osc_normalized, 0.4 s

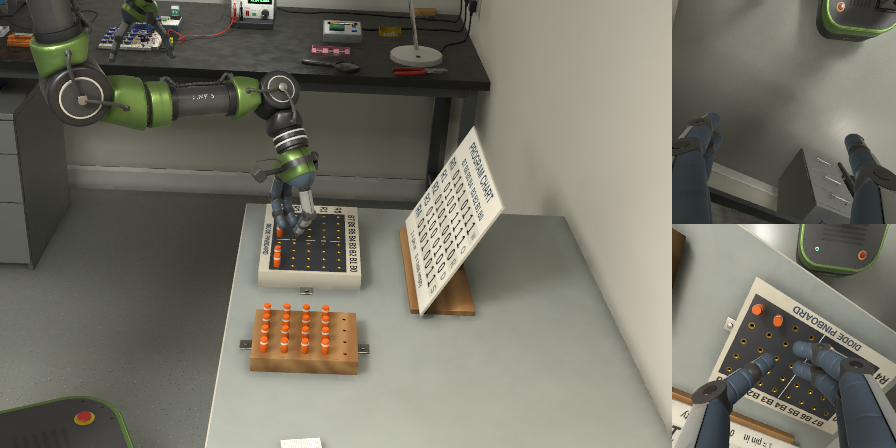R 497 -289 92, 0 0 -100, -21 98 0, 18, tips 0 -18 145, 12 18 146, -12 16 146. L 442 594 138, 0 0 -100, -100 0 0, 126, tips 0 75 145, 12 -74 147, -12 -74 147. Base. Camera -85 -1660 895, 39 79 -47, 91 -41 5

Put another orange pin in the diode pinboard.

[-0.055, -0.585, -0.005, 0.000, 0.000, 0.000, 0.71, 0.000, 0.000, 0.000, 0.000, 0.000, 0.000, 0.000, 0.000, 0.000, 0.000, -0.002, 0.001, 0.000, 0.000, 0.000, -1.00, 0.000, 0.000, 0.000, 0.000, 0.000, 0.000, 0.000, 0.000, 0.000, 0.000, 0.000, 0.000]
